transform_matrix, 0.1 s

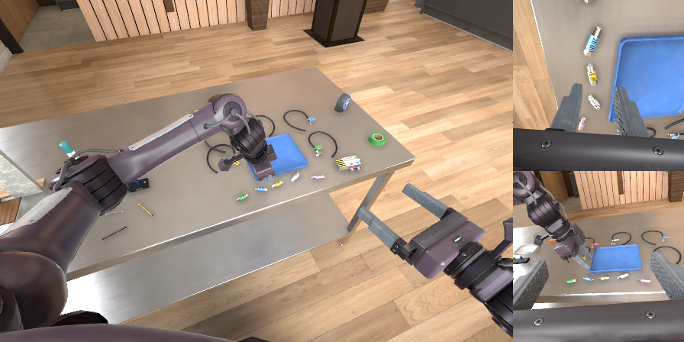R 418 -158 290, 73 67 -15, 66 -74 -9, 110. L 599 98 94, 32 -18 -93, 84 52 18, 34. Camera 130 18 661, 63 15 -76, 23 -97 0
right matrix: 0.167 0.664 0.728 0.418 0.035 -0.742 0.669 -0.158 0.985 -0.086 -0.147 0.290; gripper: 0.110
left matrix: -0.447 0.837 0.316 0.599 0.837 0.516 -0.184 0.098 -0.317 0.182 -0.931 0.094; gripper: 0.034

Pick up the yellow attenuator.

right matrix: 0.166 0.665 0.728 0.418 0.035 -0.742 0.669 -0.158 0.986 -0.085 -0.146 0.290
left matrix: -0.557 0.788 0.262 0.608 0.757 0.612 -0.230 0.087 -0.342 0.071 -0.937 0.072
